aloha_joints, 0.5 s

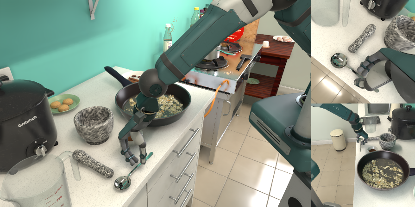R joints -86 41 92 30 43, 63 589 38, -42 -17 -89, 59 70 -41, 18, tips 15 31 125, 24 63 125, 6 63 125. Torso joints 676. Camera -420 647 530, 83 -19 -53, -23 -97 0
[-1.508, 0.711, 1.614, 0.524, 0.744, 0.18, 0.015, 0.031, 0.125, 0.024, 0.063, 0.125, 0.006, 0.063, 0.125, 0.676]

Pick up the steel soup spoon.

[-1.507, 0.741, 1.614, 0.491, 0.743, 0.18, 0.015, 0.031, 0.125, 0.024, 0.063, 0.125, 0.006, 0.063, 0.126, 0.676]
